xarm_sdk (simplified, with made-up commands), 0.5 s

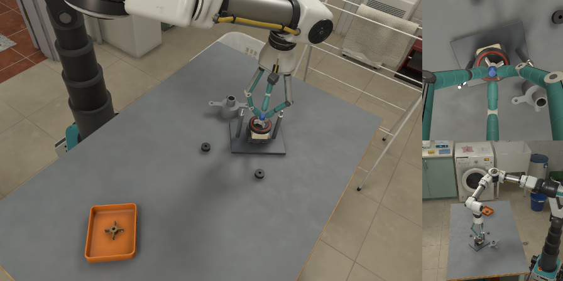R 435 -551 113, 0 0 -100, -42 91 0, 14, tips 0 -13 199, 11 6 199, -12 7 199. Base. Camera 64 -1062 706, 27 59 -76, 94 -34 7
arm.set_servo_cartesian([435.2, -550.8, 113.5, 179.8, 0.0, -155.1])
arm.set_gripper_position(67)
arm.move_thumb(0.0, -13.2, 199.1)
arm.move_index(11.2, 6.2, 199.4)
arm.move_middle(-11.9, 7.0, 199.1)
base.move(0.0, 0.0, 0.0)

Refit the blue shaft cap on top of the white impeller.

arm.set_gripper_position(0)
arm.move_thumb(0.0, -4.8, 199.1)
arm.move_index(3.0, 1.9, 199.4)
arm.move_middle(-5.7, 3.0, 199.1)
base.move(0.1, -0.1, 0.0)
